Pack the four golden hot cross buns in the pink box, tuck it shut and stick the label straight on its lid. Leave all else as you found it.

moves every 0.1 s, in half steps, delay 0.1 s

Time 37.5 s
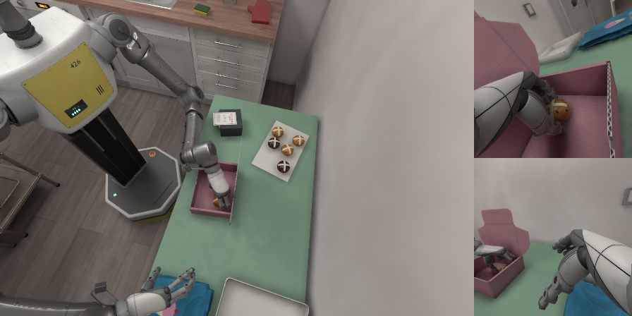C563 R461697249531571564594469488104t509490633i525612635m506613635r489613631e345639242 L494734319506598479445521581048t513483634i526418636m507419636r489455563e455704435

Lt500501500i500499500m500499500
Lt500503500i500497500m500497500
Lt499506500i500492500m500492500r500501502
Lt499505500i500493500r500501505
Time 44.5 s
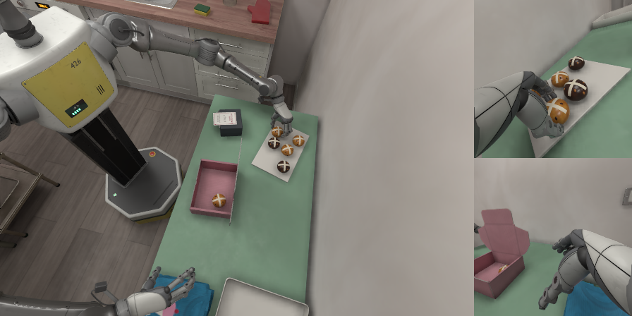C563 R461697250531571564594469488104t509490633i525612635m506613635r489613631e345639242 L565733411494597476430513570055t513486634i525415636m507415635r489456571e472673477

L498458504t500494500m500504500r500500497
L495432503t500495500r500500497
L488416503r500500497
L463422496
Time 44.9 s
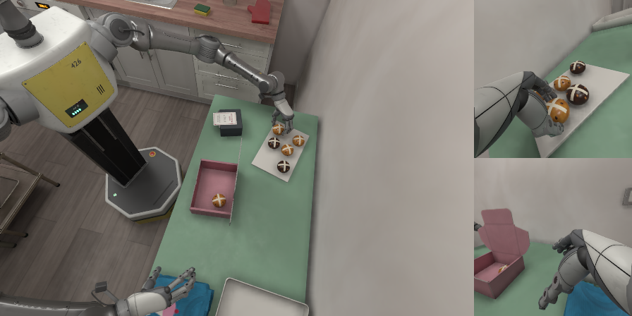C563 R461697250531571564594469489104t509490633i525612635m506613635r489613631e345639242 L565726411494597476430513570053t513485634i526415636m507416636r489456567e472670480

L430442487501502497500r500499498
L404466477500504496500t500493499i500504499m500504499
L392480473500506496500
L391488471501506497500
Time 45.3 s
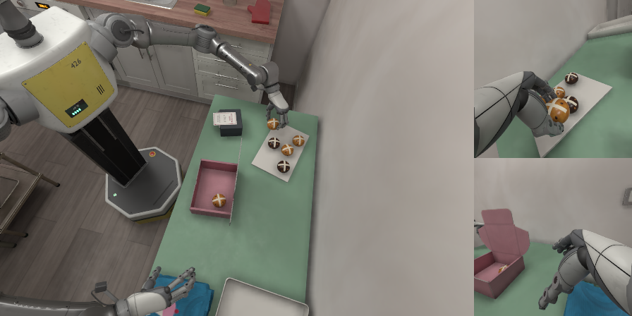C563 R461697250531571564594469489104t509490633i525612635m506613635r489613631e345639242 L553713409496597477431514571052t513484634i526416636m507416635r489455564e467666492

L391492471501506497500
L391494471501506497500
L390494469500506496500
L389492467500506496500
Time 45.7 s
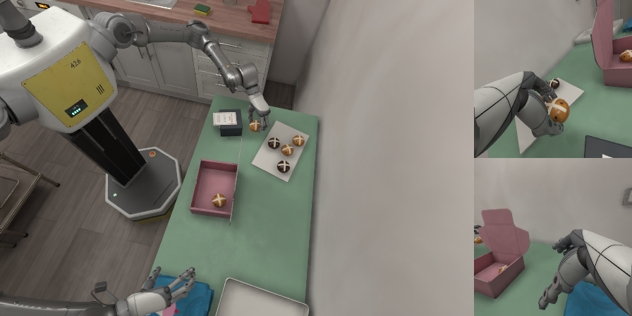C563 R461697250531571564594469489104t509490633i525612635m506613635r489613631e345639242 L533711403498597478434516573051t513484634i526417635m507417635r489455564e458669501

L390492466502506496500
L397492458502506496500
L403496445501506495500
L413498430501506495500
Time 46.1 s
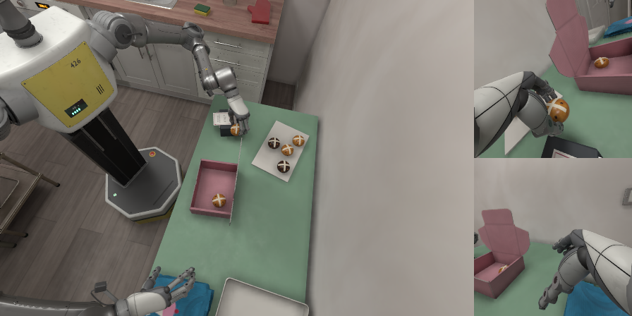C563 R461697250531571564594469489104t509490633i525612635m506613635r489613631e345639242 L508710395502598479437517576050t513483634i526417635m507417635r489455564e451675503

L429498417501506495500
L448498406501506495500
L466502397502506496500
L482504393501506497500
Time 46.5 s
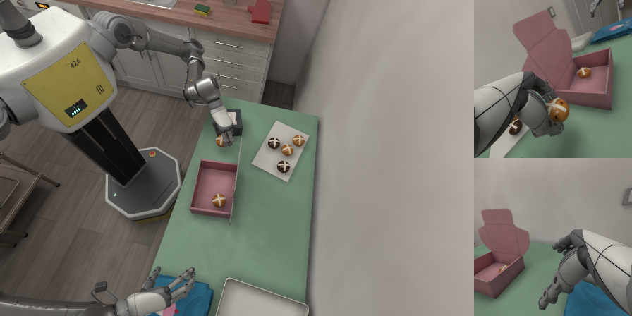C563 R461697250531571564594469488104t509490633i525612635m506613635r489613631e345639242 L494710378506598480441519578049t513483634i526417635m507417635r489455564e452688490

L493506393500506496500
L499506394501506495500
L502504400501506495500
L503502413500504496500
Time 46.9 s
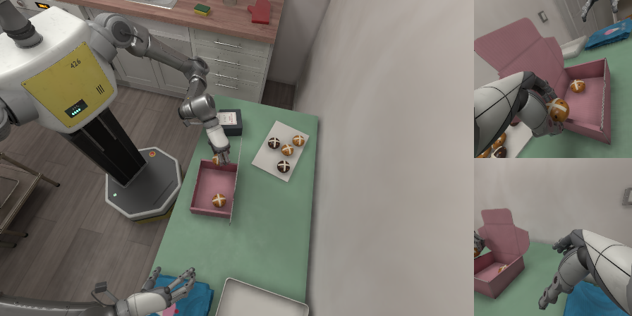C563 R461697249531571564594469488104t509490633i525612635m506613635r489613631e345639242 L492711355508598482445519581049t513483634i526417635m507417635r489455564e459695468

L501502435500502496500
L502500460t500495500m500503500
L501498486t500495500
Lt500495500i499503500m500504500
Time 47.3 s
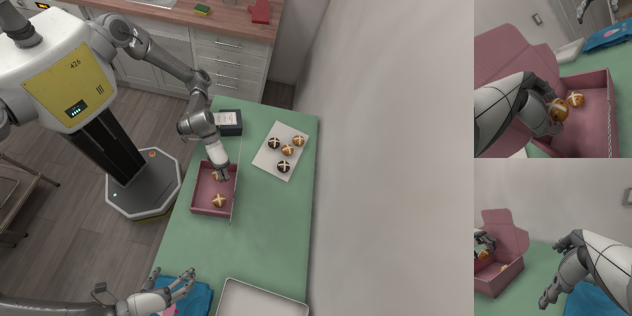C563 R461698249531571564594469488104t509490633i525612635m506613635r489613631e345639242 L493712340510598483447520582049t513482634i526417635m507417635r489455564e462697453

Lt500494499
Lt500494499m500504499
L499500503t500494499
Lt499494500
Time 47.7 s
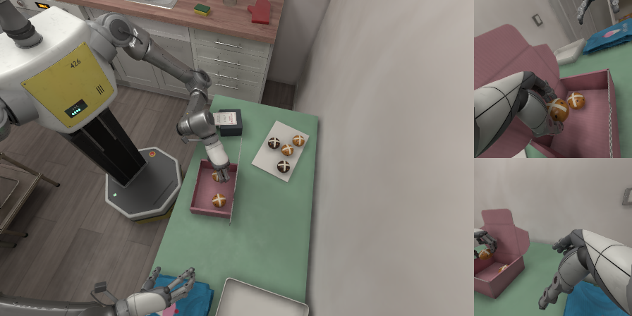C563 R461697249531571564594469488104t509490633i525612635m506613635r489613631e345639242 L493712339510598482447520582048t513482634i525418635m507418636r489455564e462697452

L500500504t499494500
L501500506t499494500
Lt499494499
Lt499494499
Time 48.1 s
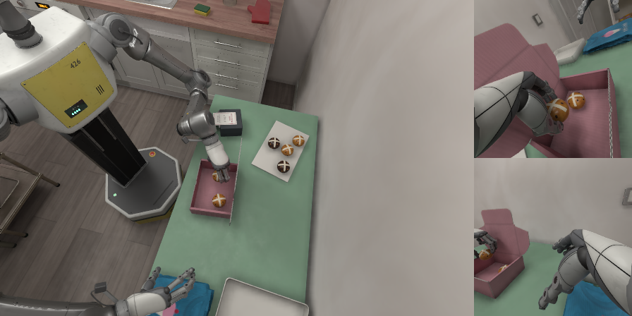C563 R461697249531571564594469488104t509490633i525612635m506613635r489613631e345639242 L493712340510598482447520582047t513482634i525418635m507419635r489455564e462697453

Lt499494499
L501500502t499494499
L510518501t499494499
L519540501499498498500t499495499
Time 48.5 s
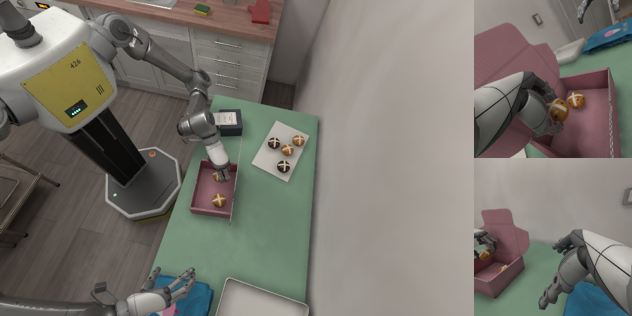C563 R461697249531571564594469488104t509490633i525612635m506613635r489613631e345639242 L493713340510598482447520582047t513482634i525418635m507419635r489455564e462697453

L517556502t499495499
L510560501t498495500
L504560502t498495500i500502500
L499558503t498494500
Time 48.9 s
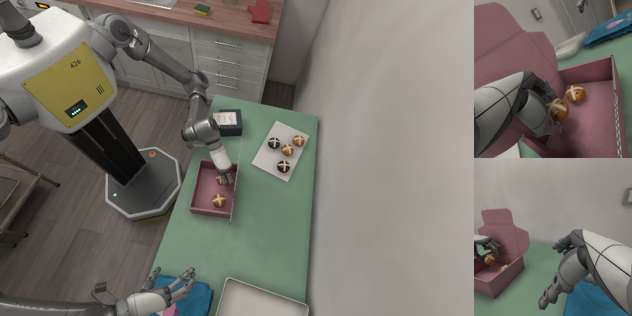C563 R461697249531571564594469488104t509490633i525612635m506613635r489613631e345639242 L496723339511598482446521582047t513482634i525419635m507419635r489455564e458700453

L499546503t498493499i500503500m500504500
L499532503t498493499
L498514501t498493499
Lt498494499m500504499
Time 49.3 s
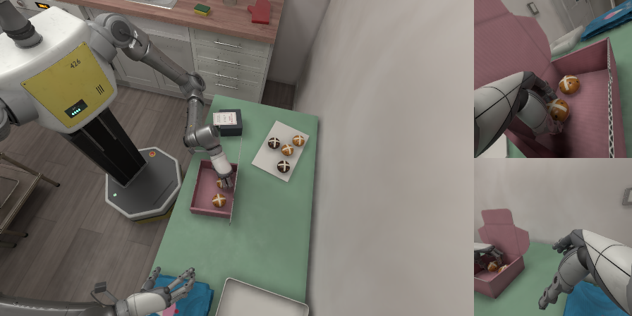C563 R461697249531571564594469488104t509490633i525612635m506613635r489613631e345639242 L497733339511598482447521582047t513482634i525419636m507419636r489455564e454703453

Lt498494499
L499500503t498494499
Lt498495499m500503499
Lt499499500i500501500m500501500
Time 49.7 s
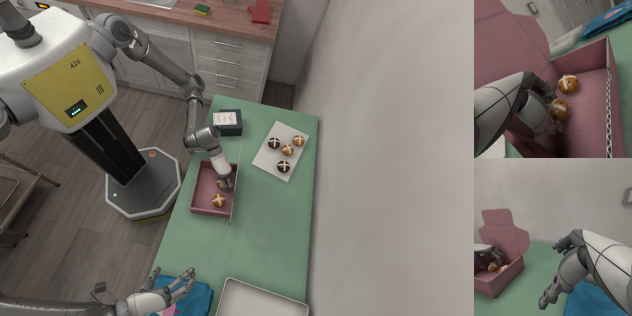C563 R461697249531571564594469488104t509490633i525612635m506613635r489613631e345639242 L497734339511598482447521582046t513481634i525419636m507419636r489455564e454704453

Lt500501500i500499500m500499500
hold
Lt500501500i500498500m500499500
Lt500501500m500499500
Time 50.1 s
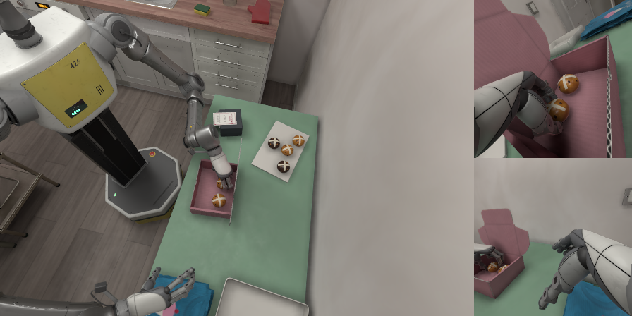C563 R461697249531571564594469488104t509490633i525612635m506613635r489613631e345639242 L497734339511598482446521582048t513483634i525418636m507418636r489455564e454704453

Lt500503500i500497500m500497500
Lt499506500i500494500m500493500r500501502
Lt499504500i500494500r500501505
Lt500502500m500496499r500501506
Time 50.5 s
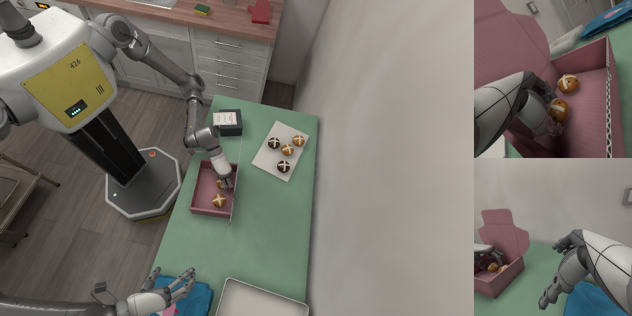C563 R461697249531571564594469488104t509490633i525612635m506613635r489613631e345639242 L497734339511598482447521582056t513486634i525414636m507414636r489456564e454704453

Lm500499499
Lr500500503
hold
hold
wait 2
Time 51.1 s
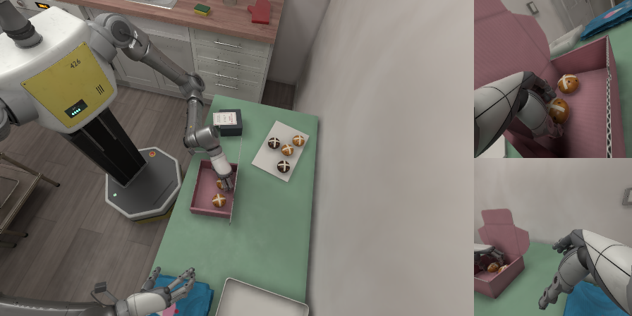C563 R461697249531571564594469488104t509490633i525612635m506613635r489613631e345639242 L497734339511598482447521582061t512488634i525411636m507410635r489456571e454704453

L499496503
hold
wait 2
L499472503t499503500i500496500m500496500
L499444503t499507500i500493500m500493500
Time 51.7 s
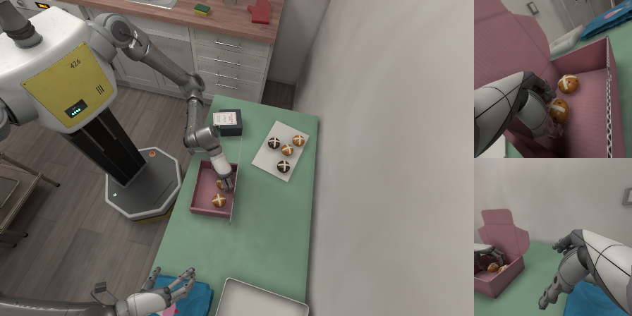C563 R461697249531571564594469488104t509490633i525612635m506613635r489613631e345639242 L497734339511598482447521582061t512488634i525411636m507410635r489456571e454704453

L498426504t499509500i500491500m500491500
L496422505e535472496
L486416515e534470503
L479418531i500499500e528472516
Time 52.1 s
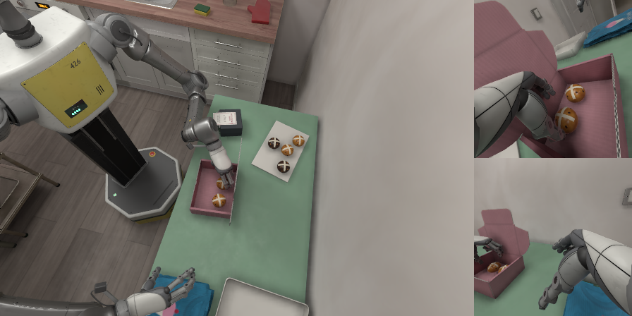C563 R461697249531571564594469488104t509490633i525612635m506613635r489613631e345639242 L496723339511598482446521582077t511496634i525402636m507402635r489456571e459700453

L481444567e509478552
L488474599501500502500e494478589
L494494617
L498500621501502502500
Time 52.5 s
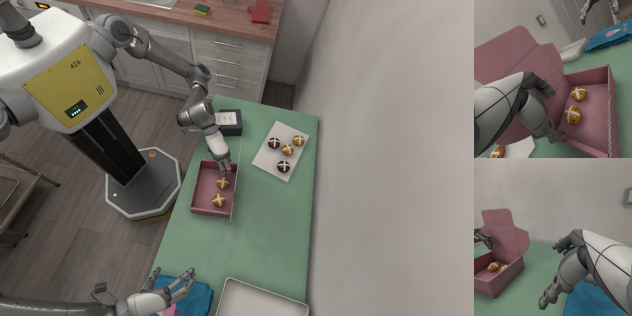C563 R461697249531571564594469488104t509490633i525612635m506613635r489613631e345639242 L493709351511598482446521582081t511498634i525401636m507401635r489456571e461695464

L501502622502502503500
L508502618
L526502612502502503500
L547504602
